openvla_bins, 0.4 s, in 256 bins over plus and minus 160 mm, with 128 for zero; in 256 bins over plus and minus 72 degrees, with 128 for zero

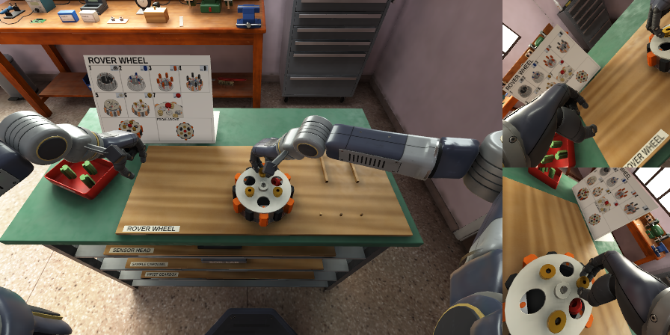R 37 10 681, 0 61 79, -71 -55 43, 17, tips 15 31 124, 24 64 125, 6 62 125, -10 42 56, -22 42 51. L -294 -3 592, -1 61 79, -27 76 -59, 23, tips 15 -20 125, 15 -73 126, 7 -44 74, -10 -40 66, -21 -39 60. Base. Head 0 52. Camera 639, 0 -61 -79

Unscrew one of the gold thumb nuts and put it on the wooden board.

128 127 128 128 97 88 7 127 127 128 128 129 128 128 128 128 128 128 128 128 128 128 128 128 128 128 128 128 62 128 128 128 128 128 128 128 128 128 128 128 128 128 128 128 128 128 128 128 128
